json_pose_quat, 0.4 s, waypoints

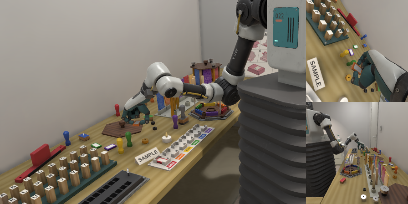R 387 -403 93, -8 -10 -99, 79 -62 0, 11, tips 18 28 106, 18 65 108, 6 44 67, -10 42 59, -21 41 53. Base. Camera 769 635 546, -38 -87 -32, -90 43 -10
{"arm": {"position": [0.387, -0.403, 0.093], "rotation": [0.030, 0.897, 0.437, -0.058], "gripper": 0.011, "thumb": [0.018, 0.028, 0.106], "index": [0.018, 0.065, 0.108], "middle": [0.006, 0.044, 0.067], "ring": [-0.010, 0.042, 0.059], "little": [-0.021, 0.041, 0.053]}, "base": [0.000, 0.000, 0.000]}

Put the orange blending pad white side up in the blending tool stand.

{"arm": {"position": [0.391, -0.402, 0.091], "rotation": [0.029, 0.897, 0.437, -0.061], "gripper": 0.000, "thumb": [0.018, 0.031, 0.105], "index": [0.018, 0.062, 0.107], "ring": [-0.010, 0.041, 0.060], "little": [-0.021, 0.040, 0.054]}, "base": [0.002, 0.000, 0.000]}
